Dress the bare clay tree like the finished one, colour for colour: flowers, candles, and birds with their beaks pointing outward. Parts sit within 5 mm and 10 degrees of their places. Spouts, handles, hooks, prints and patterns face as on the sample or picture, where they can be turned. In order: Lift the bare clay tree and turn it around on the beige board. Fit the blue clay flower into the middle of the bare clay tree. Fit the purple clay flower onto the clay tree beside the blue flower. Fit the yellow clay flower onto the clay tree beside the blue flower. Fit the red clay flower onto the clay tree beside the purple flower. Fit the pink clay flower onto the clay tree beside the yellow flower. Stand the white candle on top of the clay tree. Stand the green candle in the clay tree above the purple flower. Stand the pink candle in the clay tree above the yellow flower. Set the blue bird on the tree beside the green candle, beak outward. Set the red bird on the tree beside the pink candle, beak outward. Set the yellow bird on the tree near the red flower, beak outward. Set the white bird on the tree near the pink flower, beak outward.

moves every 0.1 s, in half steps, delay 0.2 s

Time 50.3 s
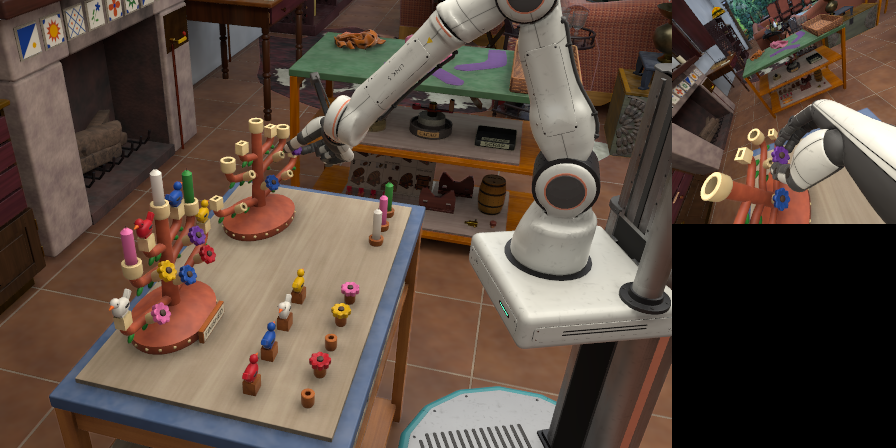C532 R481669615429558540561521577029t521541676i534592678m509593677r486561579l469560572e580558538

hold
hold
R500498498
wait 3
R500500500
R496502501
R493504503500500498500
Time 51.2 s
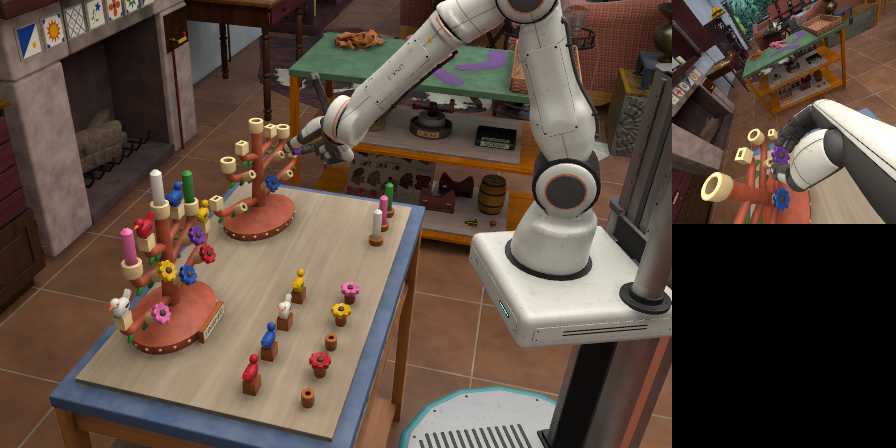C532 R481669615429558540561521577029t521541676i534592678m509593677r486561579l469560572e580558538

R493506503
R493506503500500498500
R493504503500498498500
R493504503
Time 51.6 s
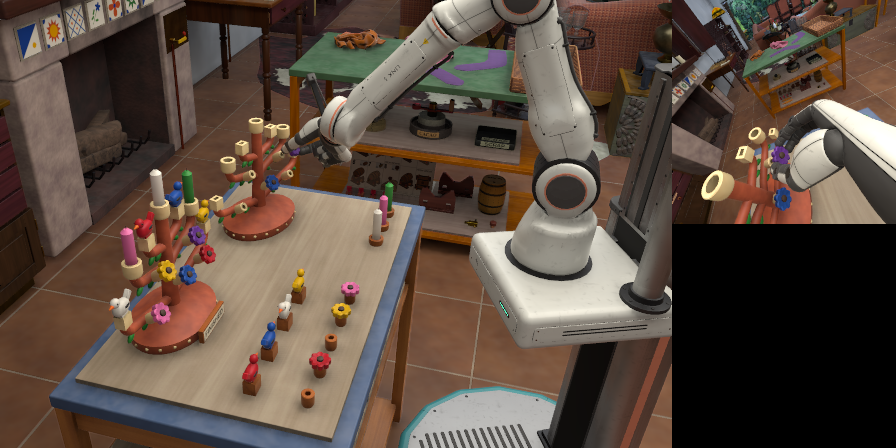C532 R480671616430558540561520577029t521541676i534592678m509593677r486561579l469560572e578559539

R493506505
R493506505
R493504503
R493504503
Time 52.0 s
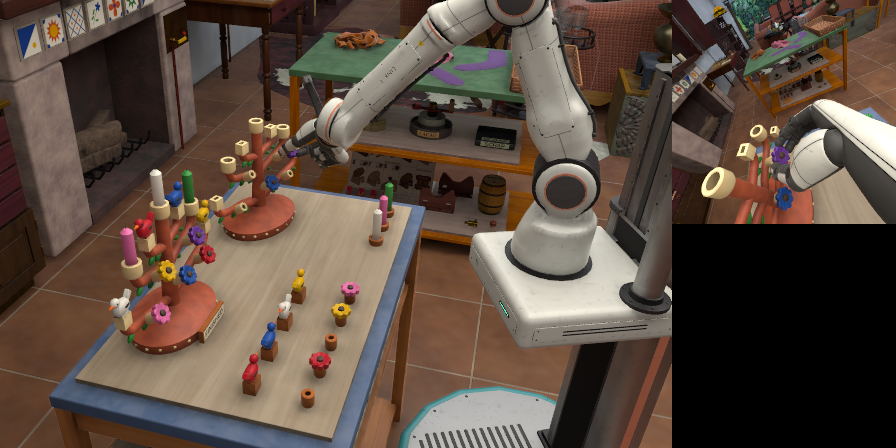C532 R478672617430559540560520577029t521541676i534592678m509593677r486561579l469560572e576560540

R493504503
R493504505
R495504505
R493504505
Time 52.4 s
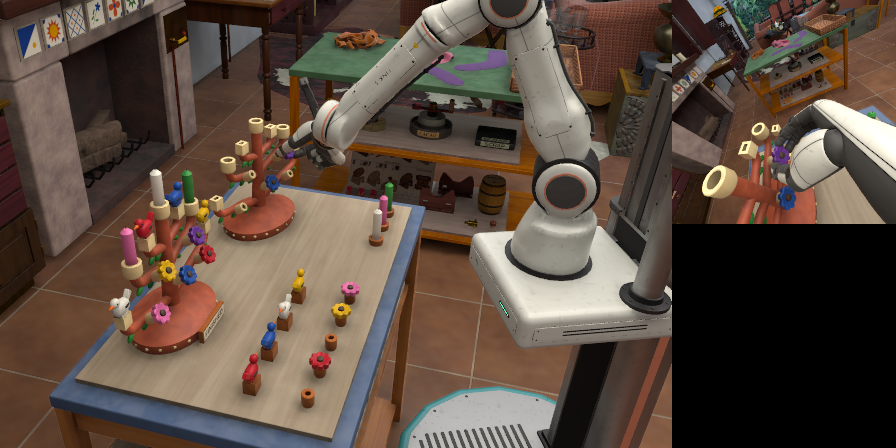C532 R476673617430559540560520577029t521541676i534592678m509593677r486561579l469560572e574561541

R493504505
R493506505
R493504503
R496502501
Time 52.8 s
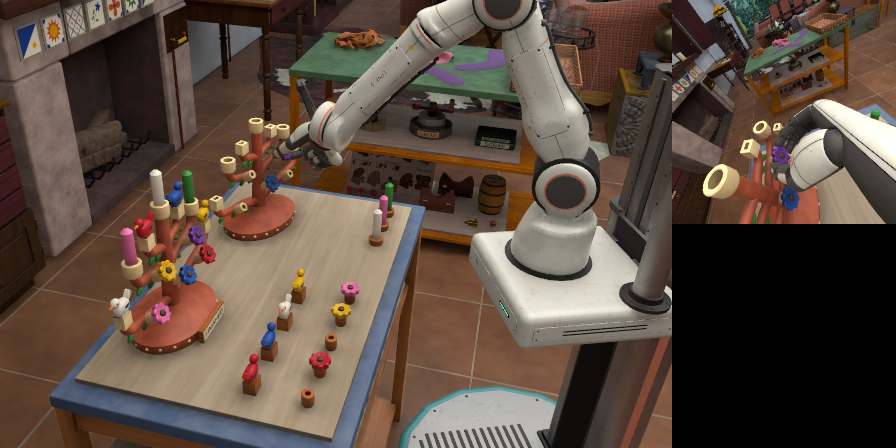C532 R474675619430559540560520577029t521541676i534591678m509593677r486561579l469560572e572562541

Rt503523493i498488497
R498502502
hold
Rt502520494i498489497m500490496
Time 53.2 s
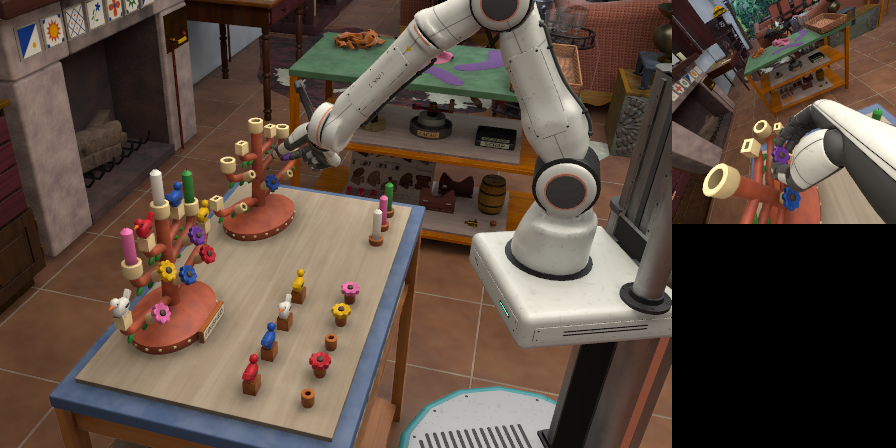C532 R474675619430559540560520577029t522542676i534592678m509593677r486560579l469560572e571562542

Rt501509498i499495499m500495499
R500500500t500499500i500501500m499500500
R500498500m500501500
R500498500500502500500t500499500i500502500m500502500
Rt500498500i500502500m500502500
Rt500497500i500504500m500504500
Rt500492500i500507500m500508500r500500504l501498505
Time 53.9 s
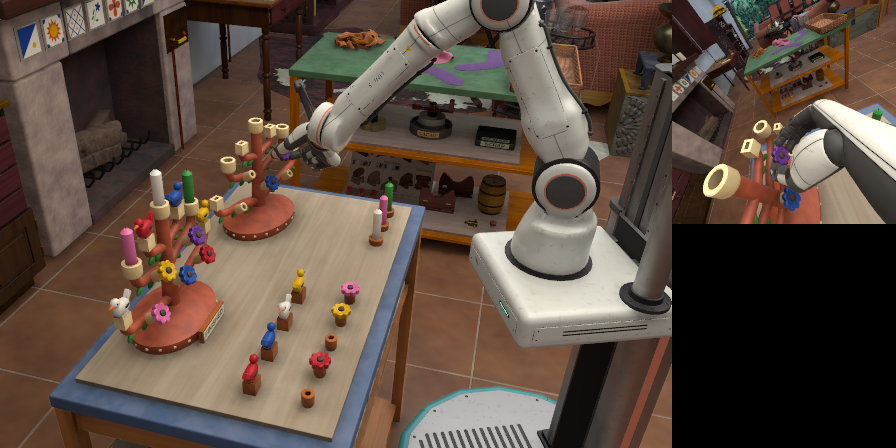C532 R474675619430559540561520577034t521539676i534594678m509595678r486561579l469560572e571562542

R505498497t500494500m500506500r500498505l500498504
R516488490m500502500r500497510l501497508
R527478480500498498500t500498500i500502500m500501500r500499506l500500505
R543470458501492494500r500500505l500501504
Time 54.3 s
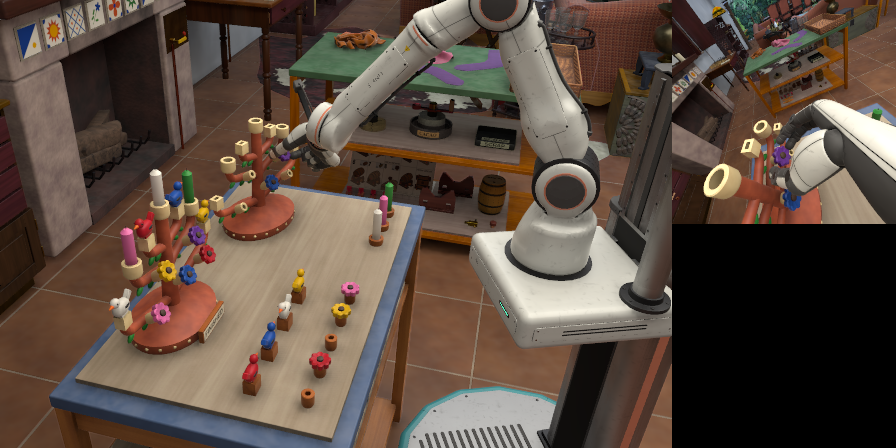C532 R474675619430559541561520577048t521532676i534601678m508602678r486559584l469558576e572562541

R554470435500484486500r500500503l500500502
R554478411500474476500r500500503
R546490398501468470500r500500502l501499501
R535500388501462468500r500499502l501499502
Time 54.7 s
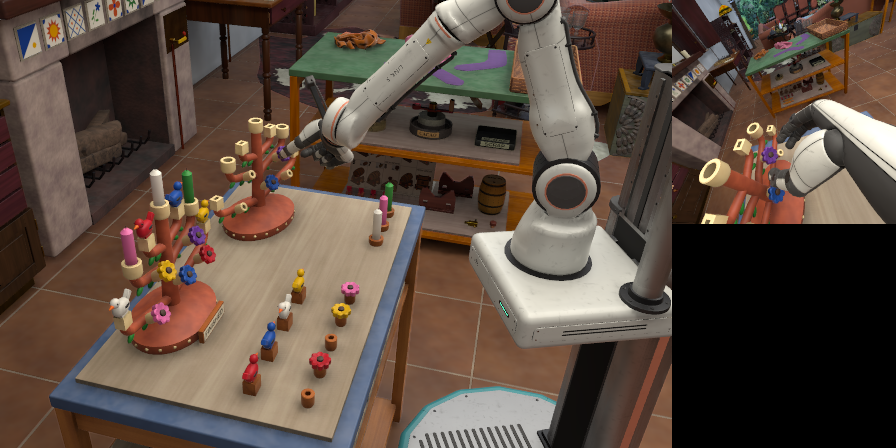C532 R482670610431562537557516580050t521531676i534602678m508603678r486558591l469557582e582557537

R528508385499460465500
R519516386499458465500
R516520383501456468500
R513524385501454468500l500500501
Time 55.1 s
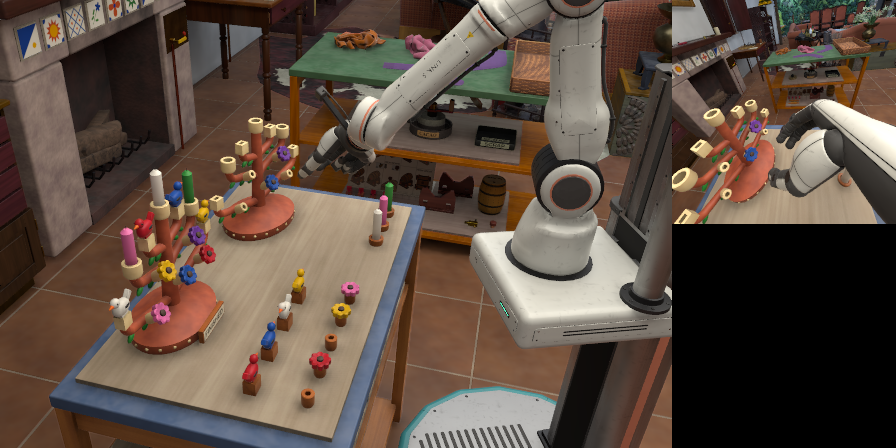C532 R491670587440577521537504593051t521531676i534603678m508603678r486557593l470556584e598553530

R513528385501454468500
R511532384501452470500
R512534382503452470500
R514536383503452468500
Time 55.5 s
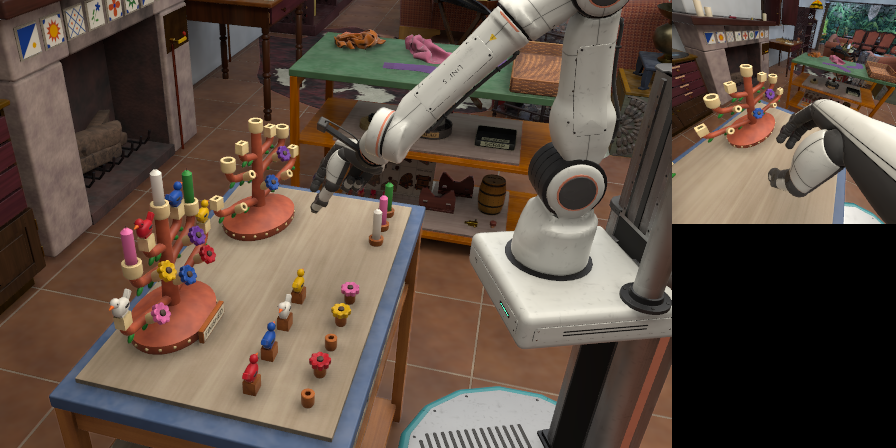C532 R496675561456590506506496600051t521531676i534603678m508603678r486557594l469556585e604552528

R515540385503452468500
R517544387503452470500
R520548394505456470500
R520546408504462474500
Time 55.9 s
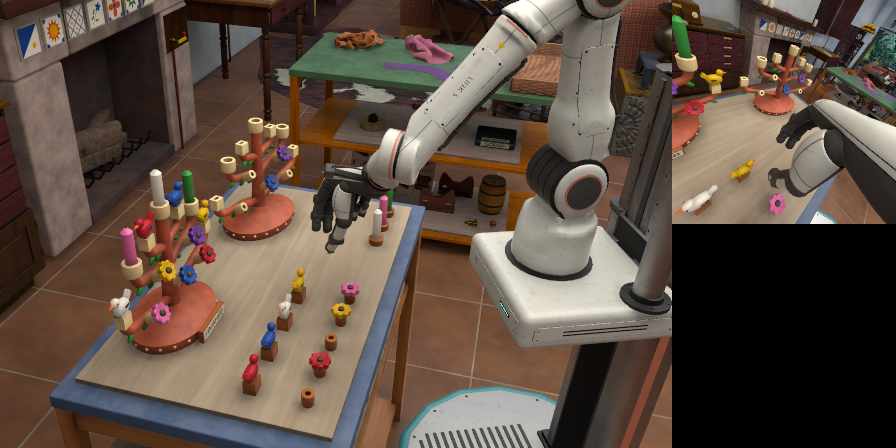C532 R501683536477597498471495595051t521531676i534603678m508603678r486557594l469556585e602553526

R518544424503470478500
R514536446500478486500
R509528465500486490500
R506514485
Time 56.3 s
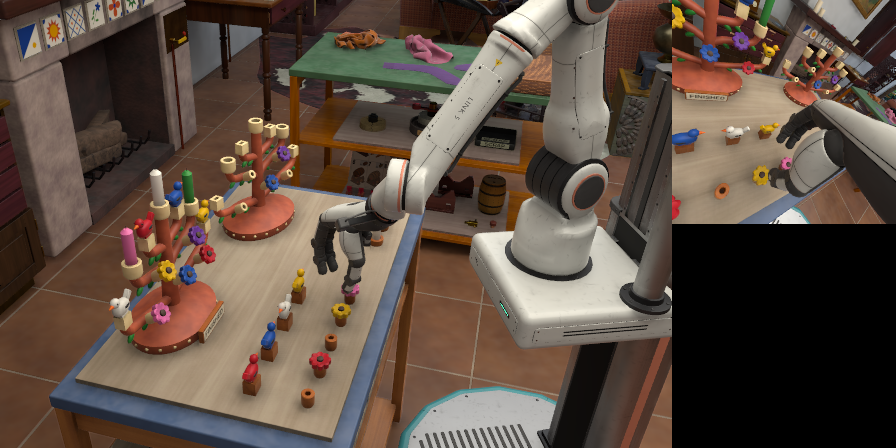C532 R506693516496600500445498584051t521531676i534603678m508603678r486557594l469556585e595554521

hold
hold
hold
hold
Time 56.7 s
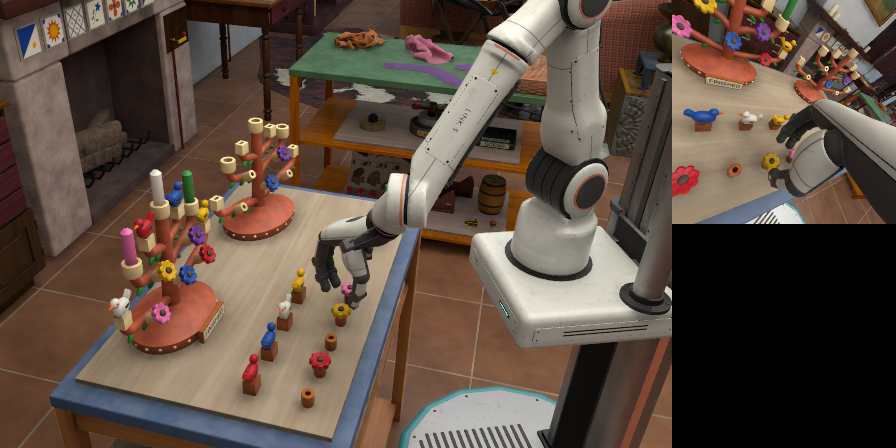C532 R508697512500600500440500580051t521531676i534603678m508603678r486557594l469556585e592555519

hold
hold
R500500502
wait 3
R502512500
R502526500
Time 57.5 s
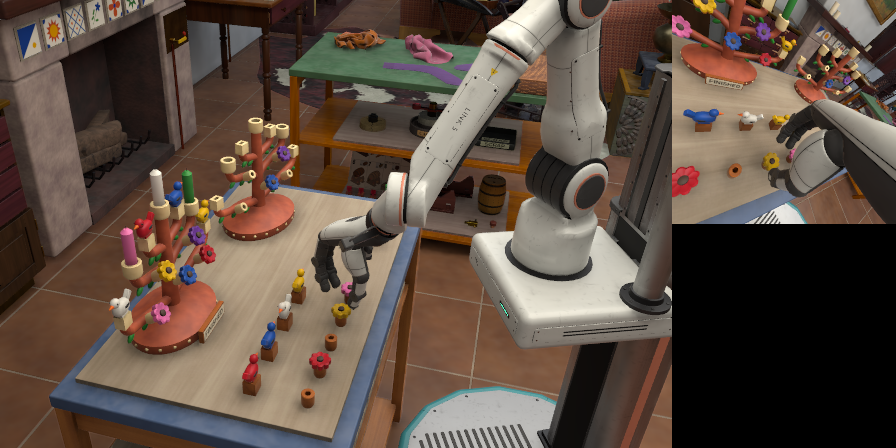C532 R507697512500600500440500580051t521531676i534603678m508603678r486557594l469556585e592555519

R502538500
R502540498t500502500i500497500m500498500
R502534500500498500500t500504500i500495500m500495500
R502522500t500506500i500493500m500493500
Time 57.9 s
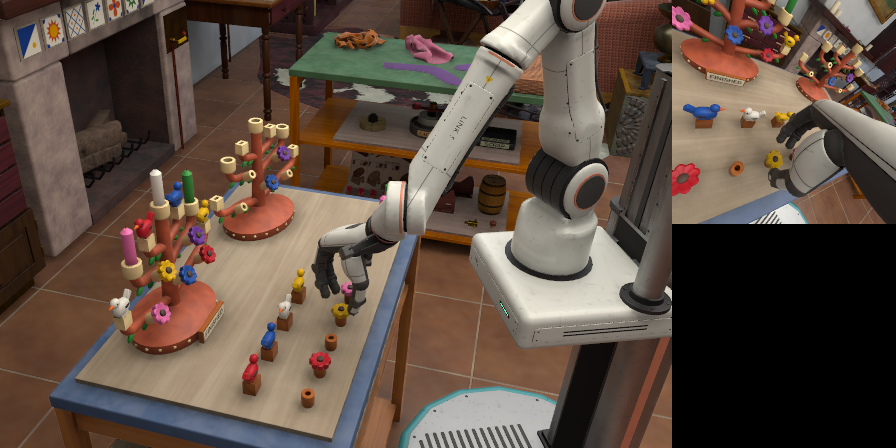C532 R508703512501600500440501580051t521531676i534602678m508603678r486557594l469556585e586557516

R502510502t500510500i500489500m501489500
R502504502t500510500i500494500m501489500
Rt500508500i500494500m500499500
Rt500503499i499497499m499498499l501500499
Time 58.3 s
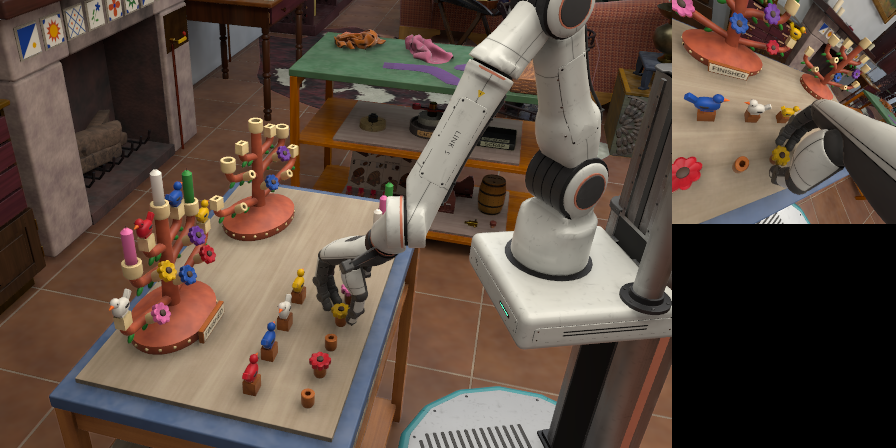C532 R508708511501600500440501580035t521538676i534594678m509595678r486557594l469556585e583558515

R500502500t501512496i498493498m499494497r500501496l501500497
Rt502521493i498488496m500488495r500500496l501500496
R502496500t502517495i499491497m500491496r500500496l501501496
R502478502t502518495i499490497m500491497r500500496l501501496
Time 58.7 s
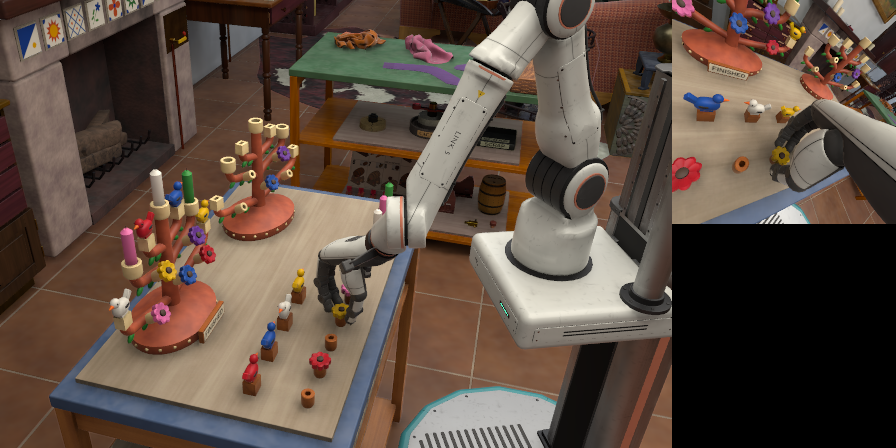C532 R508708511501600500440500580032t521539676i534591678m509593678r486557593l470556583e583558515

R500454502500502502500t501514497i499492498m500493498r500500496
R498428510499506508500r500501496l500501497
R493410521495510517500t502516496i498492498m500492497r499501496l500501497
R481410546492522527500t502519495i498491498m499491497r499501496l500501497
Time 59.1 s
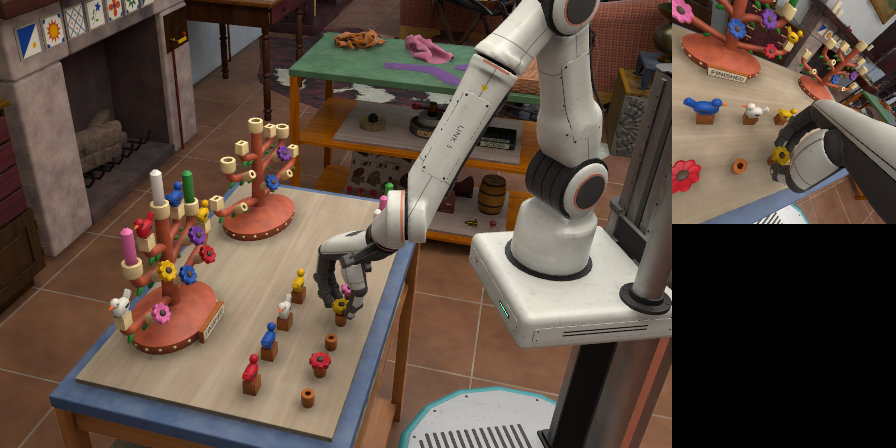C532 R508703512500600500440500580030t521540676i534591678m509593678r486557587l470557578e587556517

R467418570491536535500t502521494i498489497m499490496r500501496l500501497
R459432585492544537500t502522494m499489496r500501497l500501497
R455444594496546538500t502524493i498487496m500487496r500502498
R457456599499546536500
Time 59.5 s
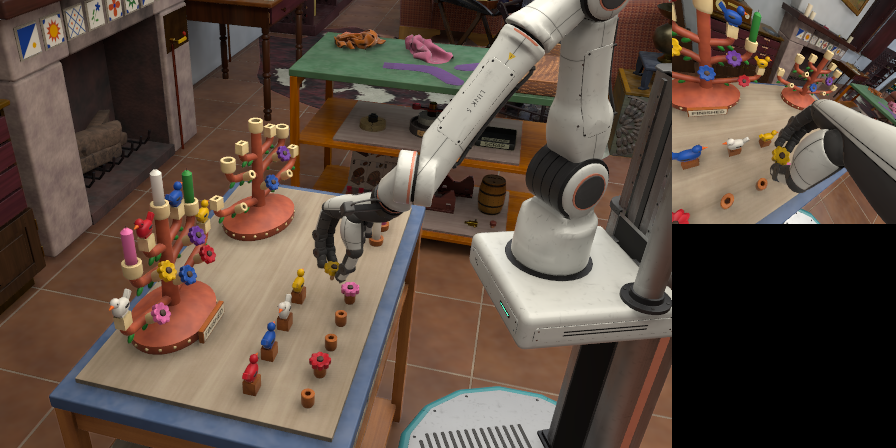C532 R502685520481598496454495589030t521540676i534591678m508592678r486558582l469558574e602553525

R456464603499548536500r499502499
R456472605501548535500
R453478608503546535500
R454484606503544535500
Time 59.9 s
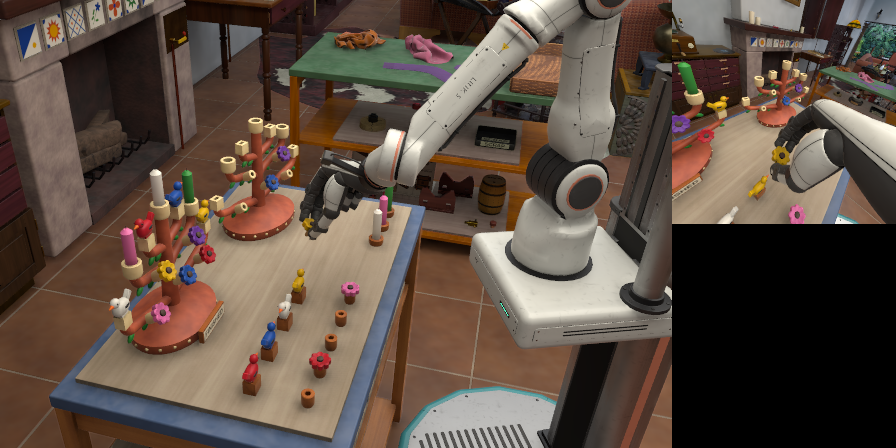C532 R491674541455589503488491599030t521540676i534590678m509592678r486560580l469559572e602553526

R455488607503542537500
R454492604504540537500
R452498602504536537500
R454502588505530531500
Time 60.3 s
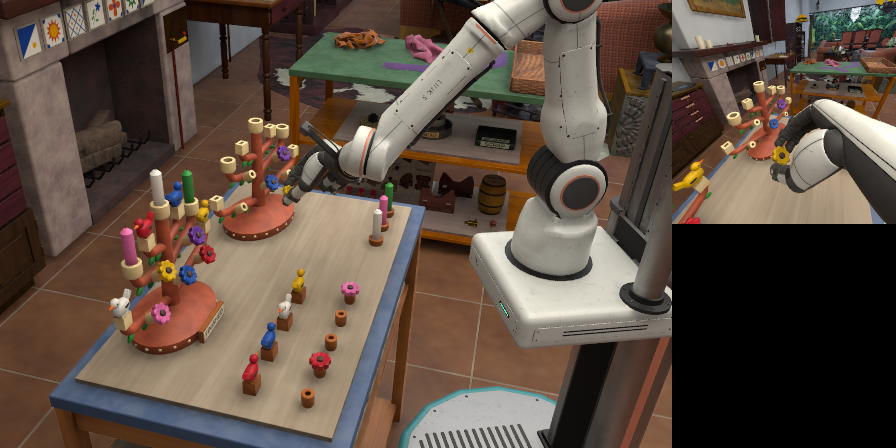C532 R479669567436574522526494596030t521540676i534590678m509592678r486560580l469559572e586556527

R461504571505524523500
R470502552504516515500
R481504533503510509500
R489502517
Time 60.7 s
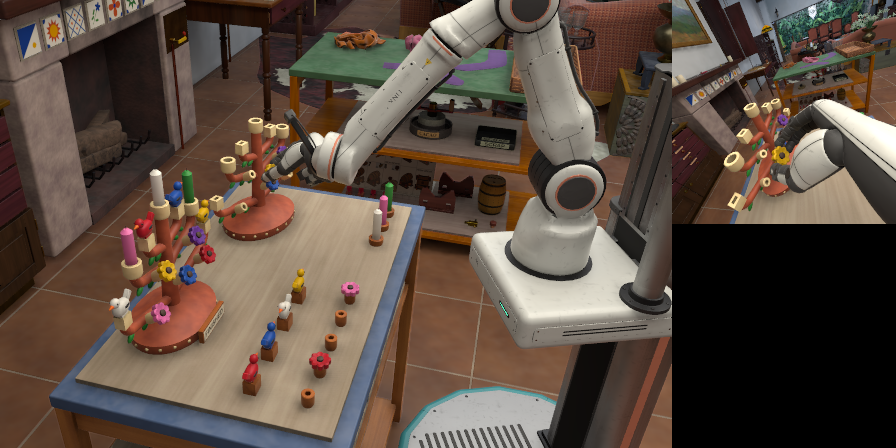C532 R469669584429561536544498590030t521540676i534590678m509592678r486560580l469559572e574560529

hold
hold
hold
hold
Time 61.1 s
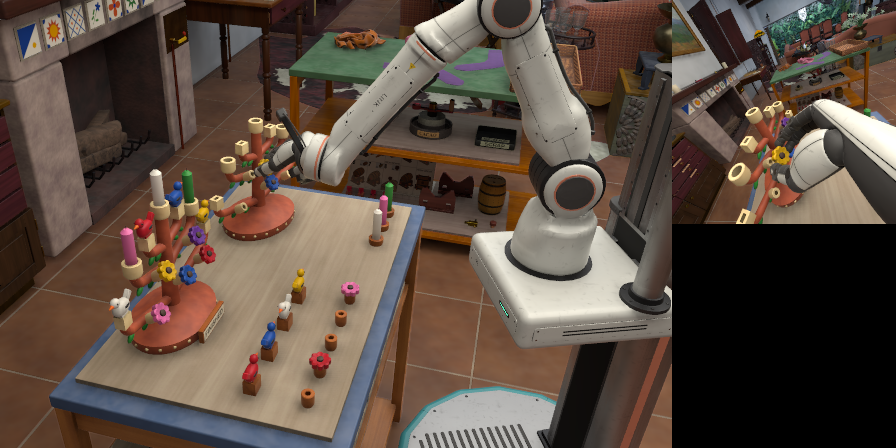C532 R466670588429558540548499588030t521540676i534590678m509592678r486560580l469559572e570562530

hold
hold
R502498498
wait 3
R502500502
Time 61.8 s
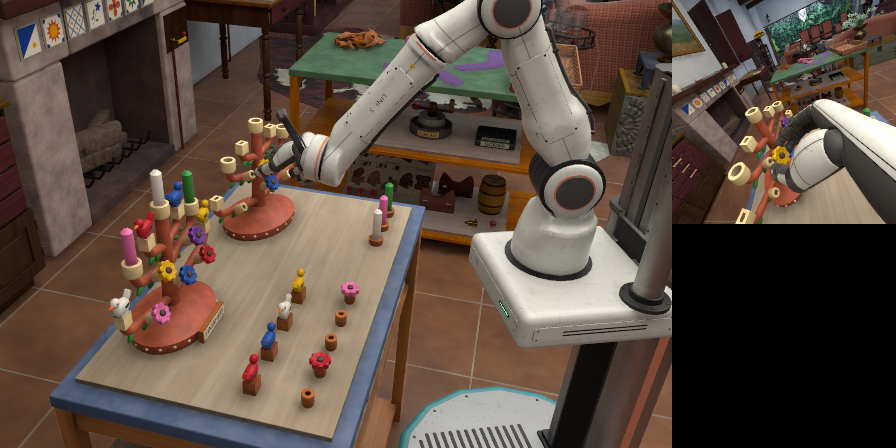C532 R466670588429558540548499588030t521540676i534590678m509592678r486560580l469559572e570562530

R497502504
R493504505500500498500
R493504505
R493504505500498498500
R495504505502498498500
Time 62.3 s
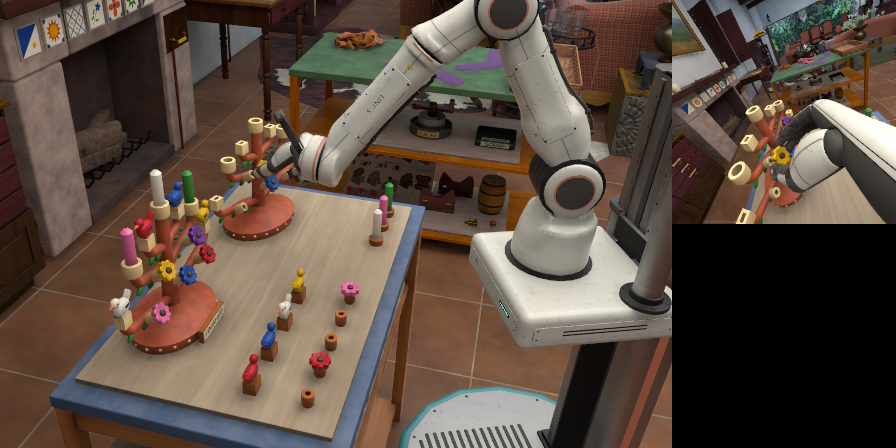C532 R465671589429558540548498588030t521540676i534590678m509592678r486560580l469559572e569563530

R495504507
R493504505500500498500
R493504505
R493504505
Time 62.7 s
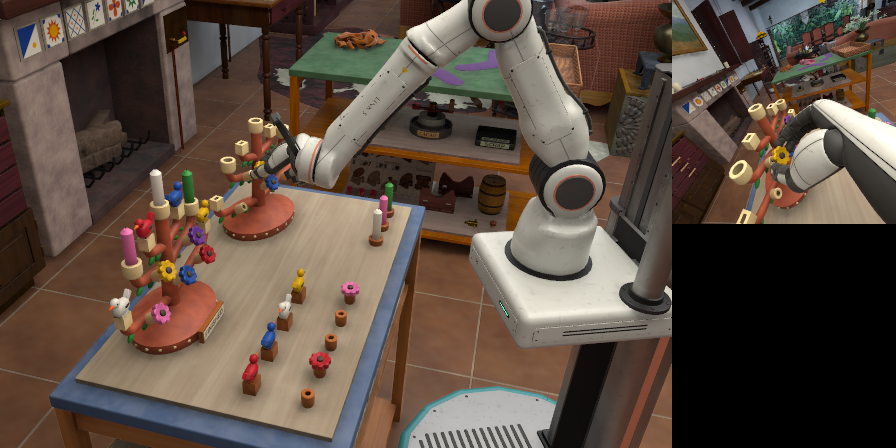C532 R463672590430559540547497588030t521540676i534590678m509592678r486560580l469559572e567564531

R495506505
R493506503
R493504503
R493504505
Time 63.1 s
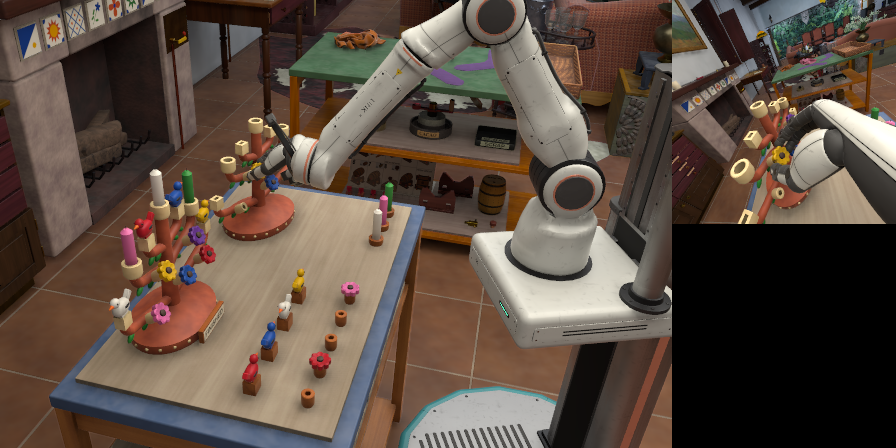C532 R461673591430559540547497588030t521540676i534590678m509592678r486560580l469559572e565565531

R495504505
R495506505
R493504505
R495504505
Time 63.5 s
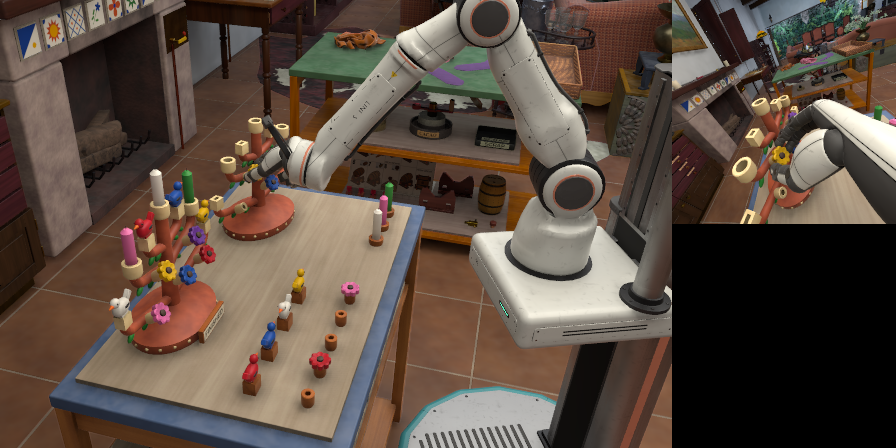C532 R460675592430559540547497588030t521540676i534590678m509592678r486560580l469559572e563566531

hold
hold
Rt501517496i499491498m500491497
R502500500t500505499i500498499m500497499
Rt500499500i500501500m500501500
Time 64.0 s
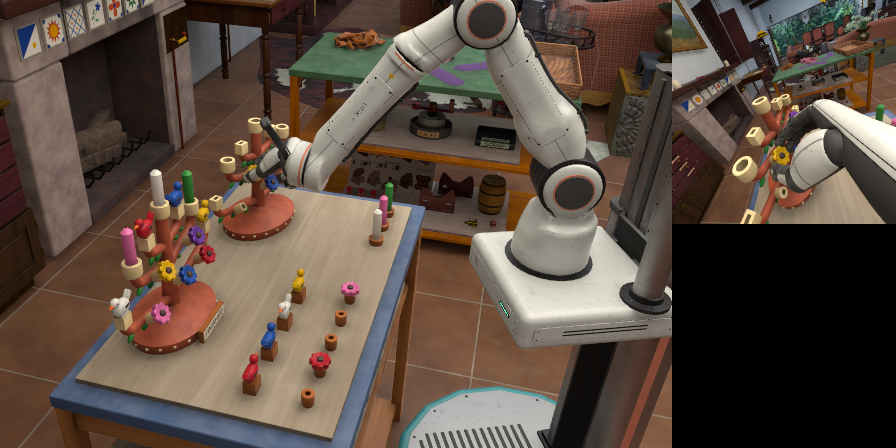C532 R459675593430559540547497588030t521540676i534590678m509592678r486560580l469559572e561567532

Rt500499500i499502500m500501500
Rt500499500i499502500m500502500
Rt500498500i500502500m500502500
Rt500494500i500508500m500508500r500499502l500499502
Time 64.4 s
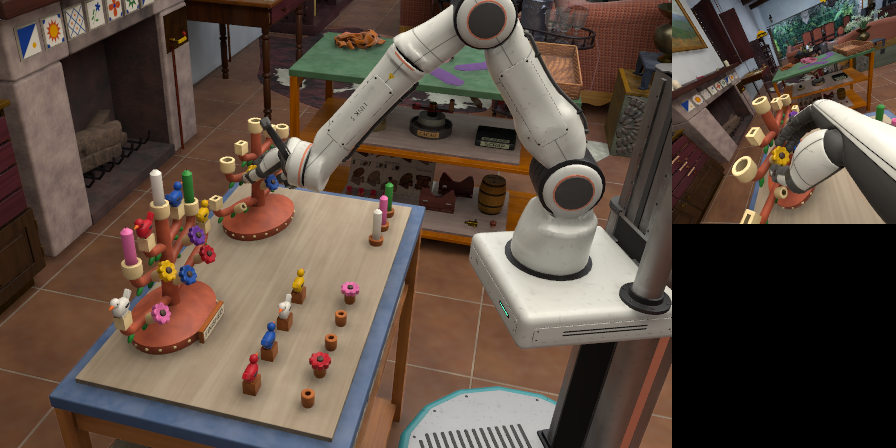C532 R459676593430559540547497588034t521538676i534592678m509593678r486560580l469559572e561567532

R507494497t500492500i500510500m500508500r500499505l500498505
R518484491t500496500i500506500m500505500r500499505l500498504
R534474475500498500500i500502500r500498509l501498507
R550466453499492494500t500499500i500501500m500501500l501500505
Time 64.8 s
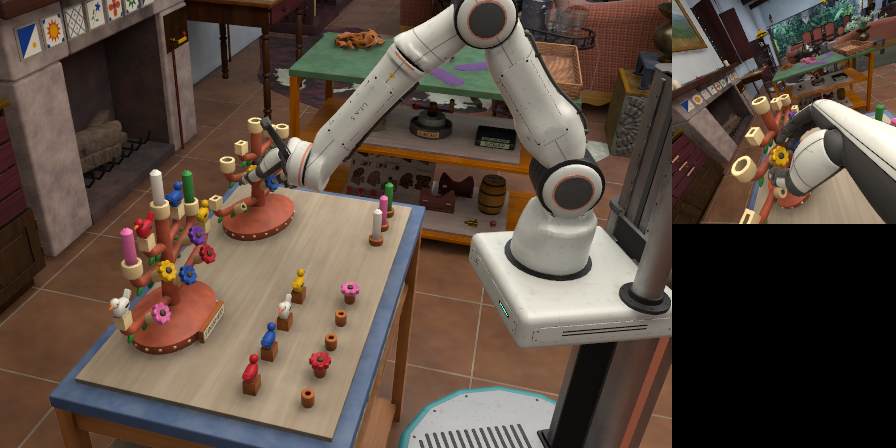C532 R460674592430559540547497588050t521531676i534602678m509602678r486559584l469557577e563566531

R559466432498484486500t500499500r500499507l500501504
R560474414497478477500r500500503l501500502
R554486399498472473500r500500502
R545494391498468471500l501499501
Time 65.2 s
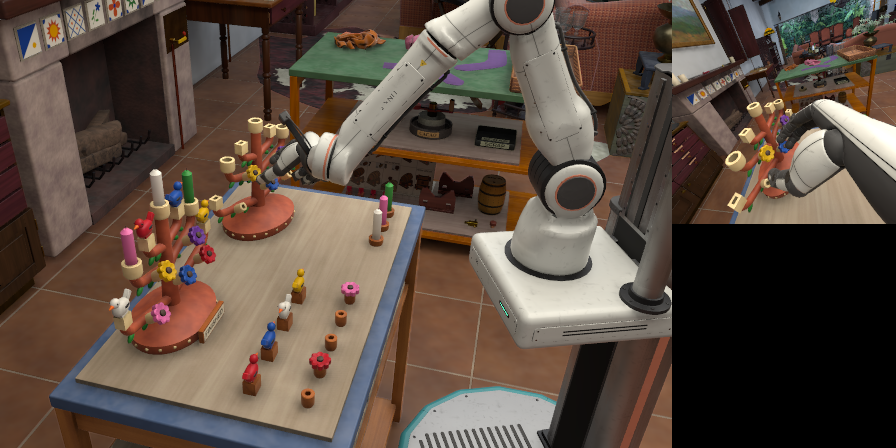C532 R472668578432566532537494593051t521530676i534603678m509603678r486557593l469557582e579558528

R539500389499466469500l500499501
R534506386499464469500l500499502
R529512387498462471500
R526516385498460471500
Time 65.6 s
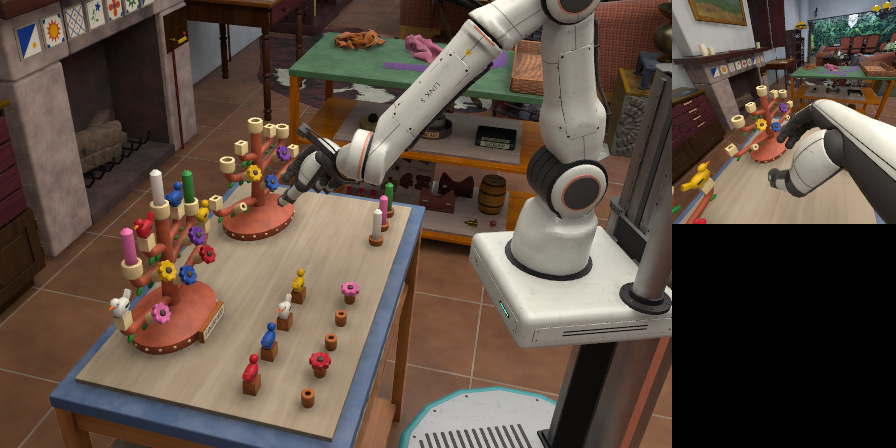C532 R481669554442579517512488598051t521530676i534603678m509603678r486557594l469555584e593554525

R522520384498460471500
R518524383500460472500
R516528383500460472500
R513532385500460472500
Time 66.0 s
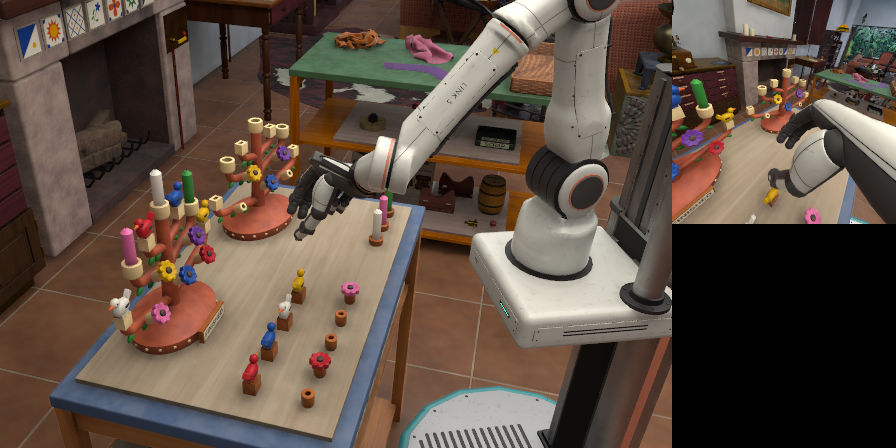C532 R487673532454589505486487598051t521530676i534603678m509603678r486557594l469555585e598553524

R513536385503458470500
R514540383503458470500
R515544387503460470500
R515548391504462472500
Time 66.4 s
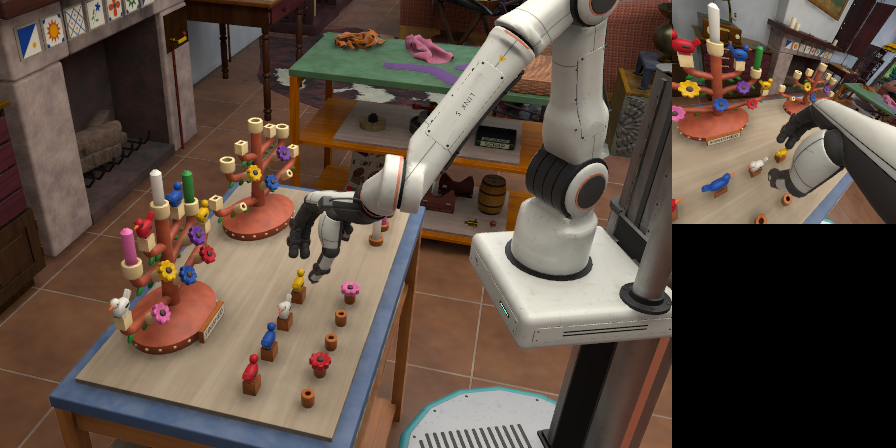C532 R491680507474596498456490589051t521530676i534603678m509603678r486557594l469555585e595554520

R513550399504466474500
R513550413503470478500
R512542433502478484500
R511534453500486490500
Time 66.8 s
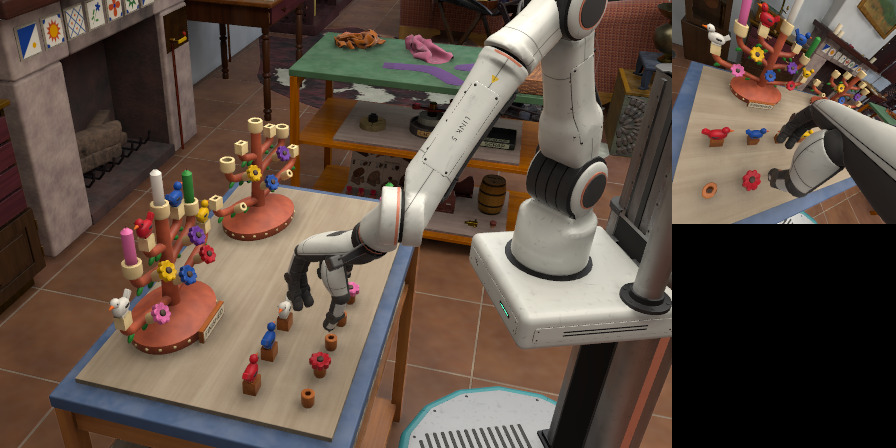C532 R496691484494600499434497575051t521530676i534603678m509603678r486557594l469555585e587557511

R508522471499492496500
R504510488
R500502498498498500500
hold
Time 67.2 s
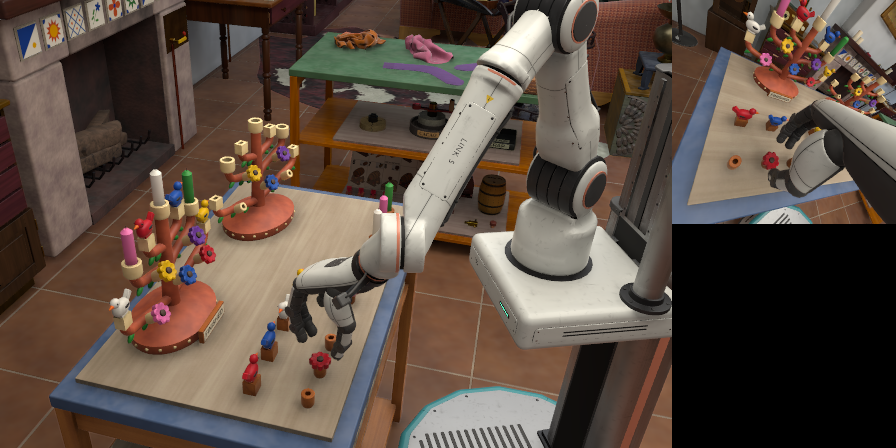C532 R498697475500600501427499568051t521530676i534603678m509603678r486557594l469555585e582560504

R502498502
hold
hold
R501498504
hold
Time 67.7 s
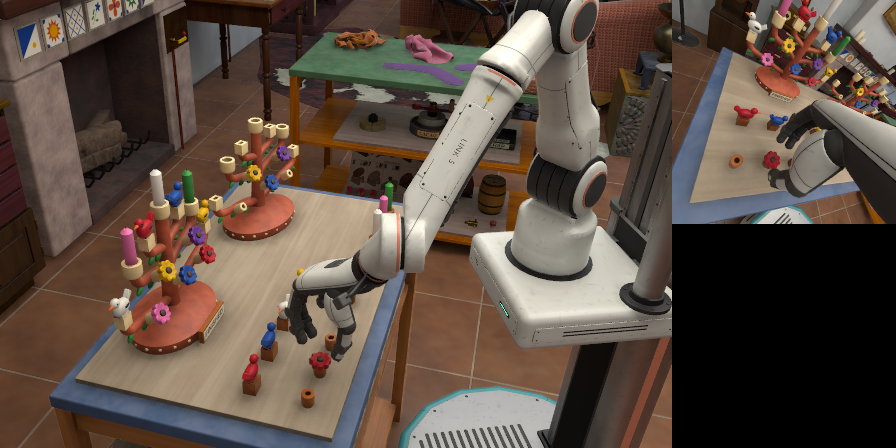C532 R498698475500600500426500568051t521530676i534603678m509603678r486557594l469555585e582560504

hold
hold
R502510502
R501522504
R501534504
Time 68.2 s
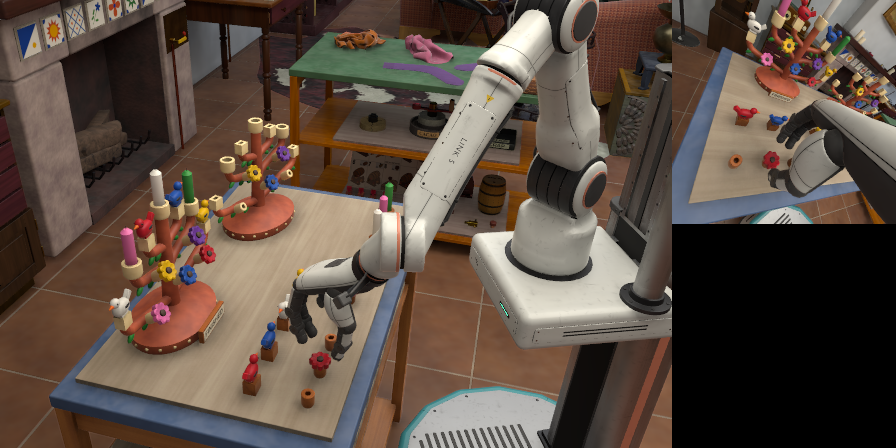C532 R498698475500600500426500568051t521530676i534603678m509603678r486557594l469555585e582560505

R499538504498500500500t500502500i500497500m500496500
R501532504t500504500i500495500m500495500
R502520502t500507500i500493500m500493500
R502508502t500511500i500489500m500490500
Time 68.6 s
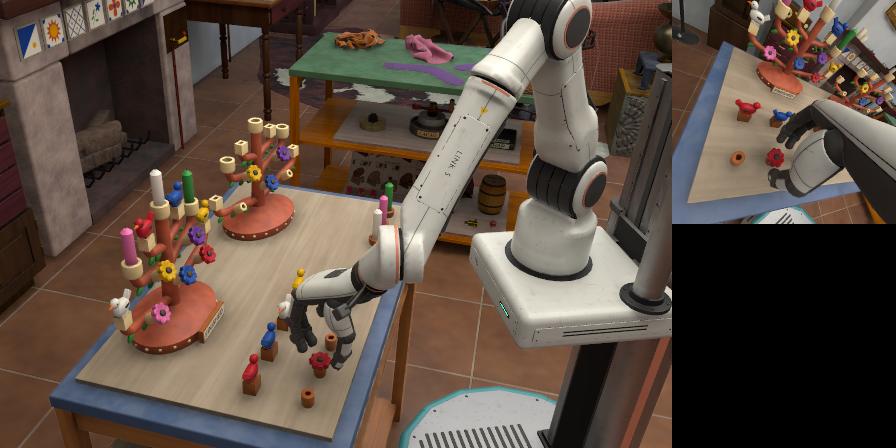C532 R498704476501600500426501568050t521530676i534602678m509602678r486557594l469555585e579562502

R500504502t500510500i500489500m500494500
Rt500508501i500498500m500494500
Rt501507498i499496498m500496498r500500499l501500499
Rt502516495i498492497m499492496r500500496l501501496
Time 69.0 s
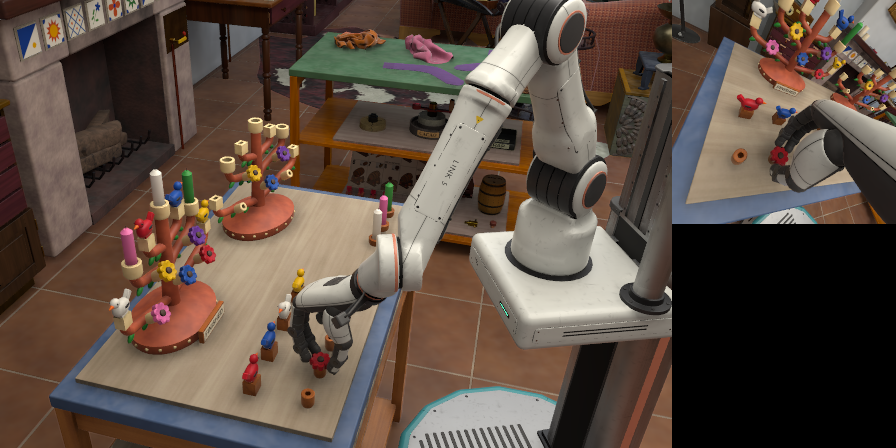C532 R498707476501600500426501568032t521539677i534592679m509592679r486557594l469555585e577564501

Rt503524492i498487496m499488495
Rr500500496l501501496
Rt502524493i498486497m500488496r500500496l501501496
Ri498486496r500501496
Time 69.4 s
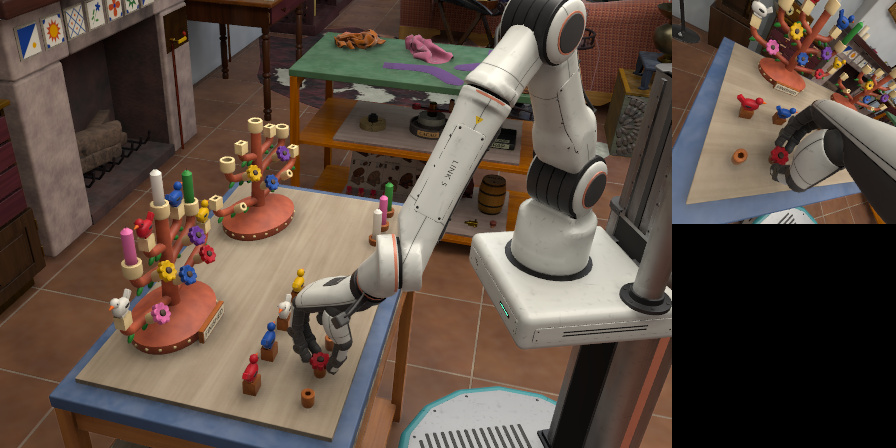C532 R498708476501600499426501568030t521540676i534592678m508591678r486557590l470556581e577564501

R500500502r500501496l500501497
Rr500501496l500501497
hold
Rr500501496l500501497
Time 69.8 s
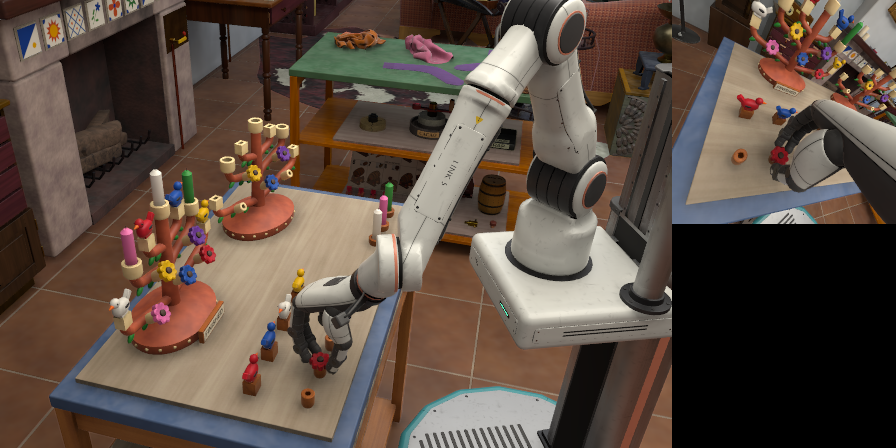C532 R498708476501600499426501568029t521540676i534591678m509591678r486558585l470557577e577564501

hold
R502488502
R502468502r499502499l500501499
R500440510499502504500
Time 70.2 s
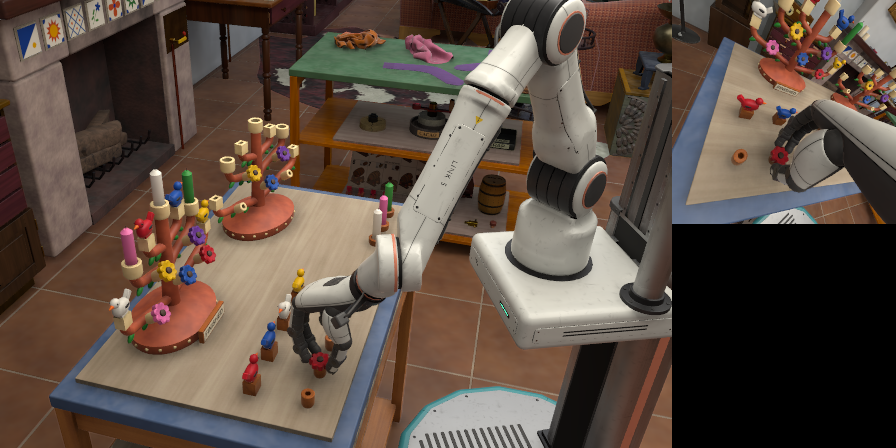C532 R498708476501600499426501568029t521540676i534591678m509591678r486559581l469559573e577564501

R496416524497506508500
R492412551494512515500
R485426585493520521500
R484446607494528523500
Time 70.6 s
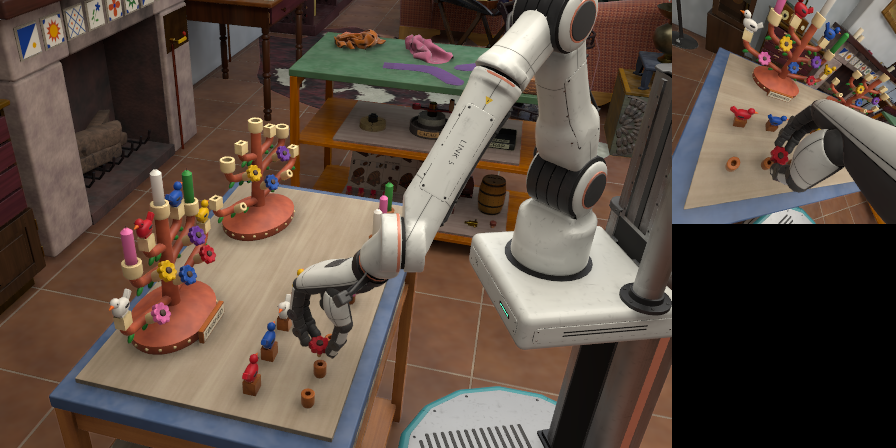C532 R497696478497600498428499569030t521540676i534591678m509591678r486560580l469560573e584559507

R482462619496532526500
R485476623498532526500
R489486626500532524500
R493492624501534522500
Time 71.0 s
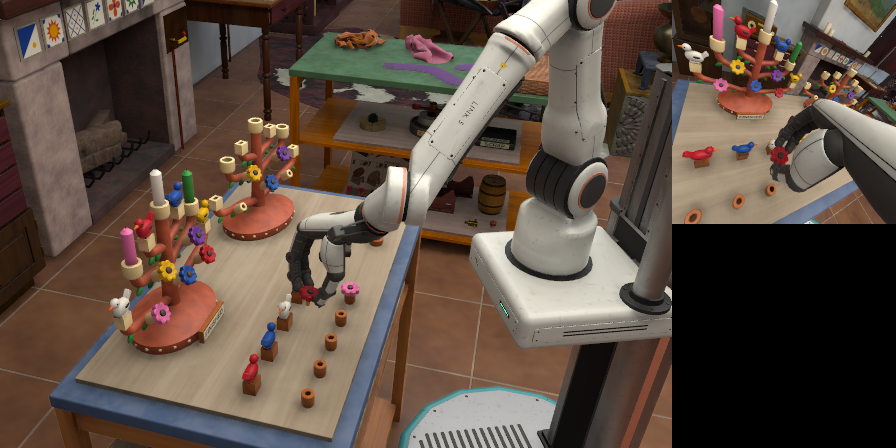C532 R492683498480598495442493581030t521540676i534591678m509591678r486560580l469560573e594554518

R495496627501534520500
R497500627501534520500
R499504623503534521500
R503508624503534521500
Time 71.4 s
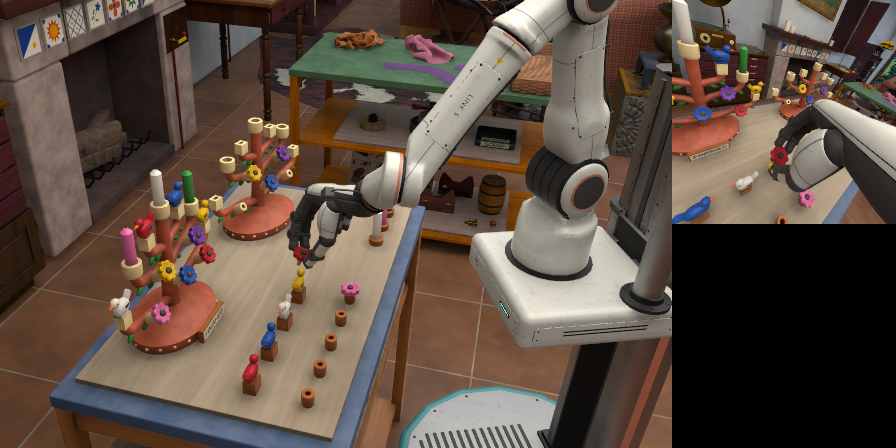C532 R489681525464593499465487593030t521540676i534591678m509591678r486560580l469560573e596553523

R507510626501534520500
R509512627501534520500
R511510625501534520500
R512512621501532520500
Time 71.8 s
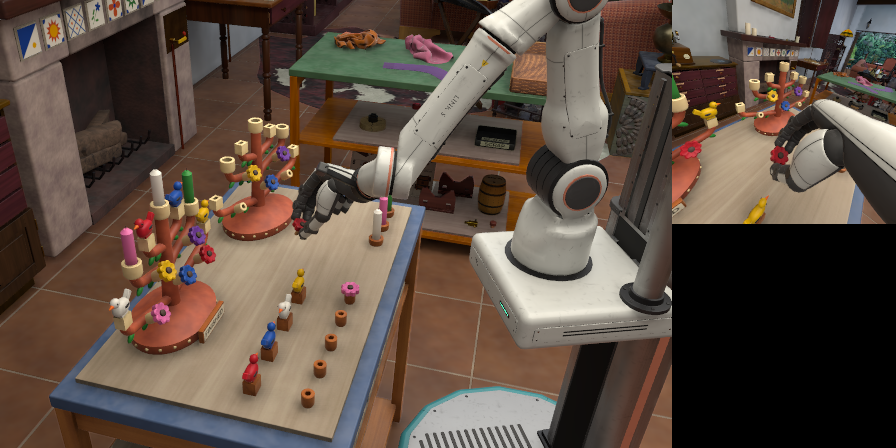C532 R488682552452587508489485598030t521540676i534591678m509591678r486560580l469560573e593554526

R514512623501532522500
R514512623500532524500
R514510623500532526500
R512510621500530528500
